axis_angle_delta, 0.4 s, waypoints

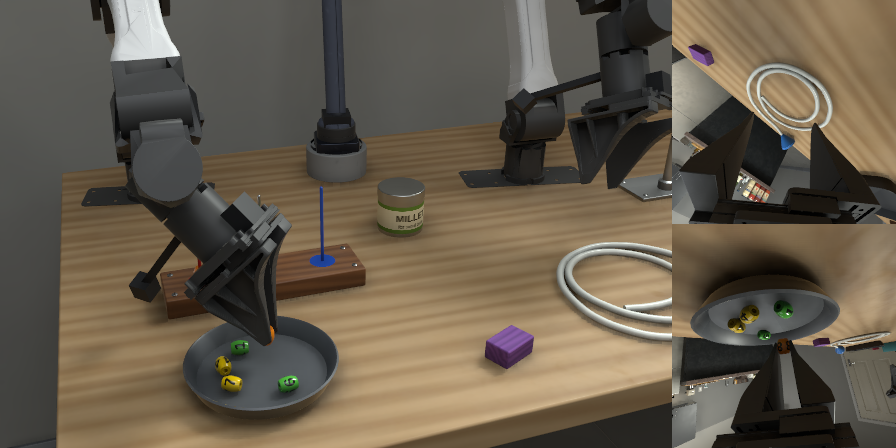R 523 -127 849, 28 67 -69, -92 38 -1, 15. L 323 300 910, 54 -1 -84, -56 74 -37, 75. Camera 1150 -116 1277, -89 9 -45, 10 99 -1

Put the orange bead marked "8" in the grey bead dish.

right position: 0.2 -0.1 -2.3; rotation: -0.87 -0.20 -0.46 0.3; gripper: 1.1
